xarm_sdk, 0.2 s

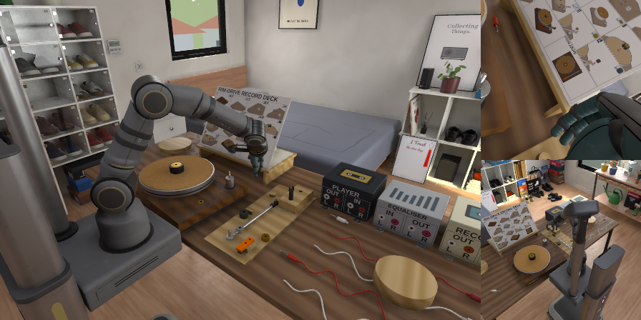R 510 -116 920, 0 0 -100, 88 47 0, 28, tips 13 19 105, 18 59 105, 3 60 105. Base. Camera -203 -683 1417, 66 60 -44, 66 -75 -2
arm.set_servo_cartesian([510.3, -115.8, 919.8, -179.8, 0.1, 118.3])
arm.set_gripper_position(293)
arm.move_thumb(12.7, 19.1, 104.7)
arm.move_index(18.1, 58.9, 105.4)
arm.move_middle(3.0, 60.0, 105.0)
base.move(0.0, 0.0, 0.0)

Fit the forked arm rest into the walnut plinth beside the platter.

arm.set_servo_cartesian([545.2, -194.5, 909.7, -179.9, 0.1, 105.5])
arm.set_gripper_position(298)
arm.move_thumb(12.6, 18.7, 104.7)
arm.move_index(18.1, 59.1, 105.5)
arm.move_middle(3.1, 59.5, 105.3)
base.move(-0.1, 0.1, 0.0)
